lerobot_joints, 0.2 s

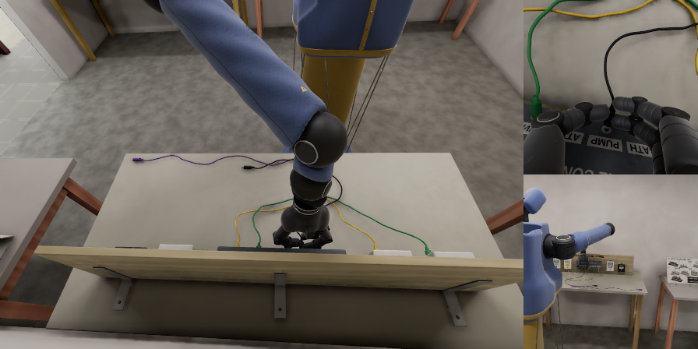R joints 101 24 -117 84 -64 5 46, 909 -127 922, 14 2 -99, -26 97 -2, 3, tips 0 -13 159, 15 12 159, -15 12 161. Torso joints 738. Camera 1126 -165 1570, -55 -13 -83, -14 99 -6
{"j1.pos": 100.6, "j2.pos": 24.2, "j3.pos": -116.8, "j4.pos": 84.4, "j5.pos": -63.8, "j6.pos": 5.0, "j7.pos": 45.7, "grip.pos": 2, "thumb_x.pos": 0.0, "thumb_y.pos": -13.4, "thumb_z.pos": 158.9, "index_x.pos": 15.2, "index_y.pos": 12.2, "index_z.pos": 158.8, "middle_x.pos": -15.2, "middle_y.pos": 11.7, "middle_z.pos": 161.1, "t1.pos": 738.4}

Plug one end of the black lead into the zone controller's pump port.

{"j1.pos": 100.5, "j2.pos": 23.8, "j3.pos": -116.7, "j4.pos": 83.5, "j5.pos": -63.8, "j6.pos": 5.2, "j7.pos": 45.2, "grip.pos": 0, "thumb_x.pos": 0.0, "thumb_y.pos": 2.8, "thumb_z.pos": 147.8, "index_x.pos": 15.2, "index_y.pos": 1.2, "index_z.pos": 152.7, "middle_x.pos": -15.2, "middle_y.pos": -5.3, "middle_z.pos": 152.0, "t1.pos": 738.4}
